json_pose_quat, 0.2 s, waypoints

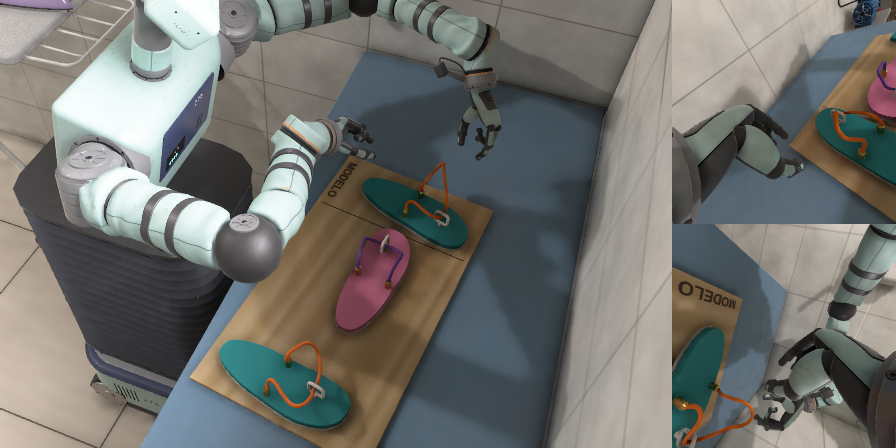R 444 129 957, 74 33 -58, -41 91 0, 15, tips 13 20 104, 13 58 105, 5 36 63. L 622 228 928, -18 -29 -94, -86 52 0, 22, tips 12 -16 104, 13 -63 105, 6 -37 62. Base. Camera 683 -774 1874, -20 60 -78, 94 35 3
{"right": {"position": [0.444, 0.129, 0.957], "rotation": [0.447, -0.187, 0.870, 0.094], "gripper": 0.015, "thumb": [0.013, 0.020, 0.104], "index": [0.013, 0.058, 0.105], "middle": [0.005, 0.036, 0.063]}, "left": {"position": [0.622, 0.228, 0.928], "rotation": [0.151, 0.484, -0.858, 0.086], "gripper": 0.022, "thumb": [0.012, -0.016, 0.104], "index": [0.013, -0.063, 0.105], "middle": [0.006, -0.037, 0.062]}, "base": [0.000, 0.000, 0.000]}

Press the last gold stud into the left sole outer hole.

{"done": true}
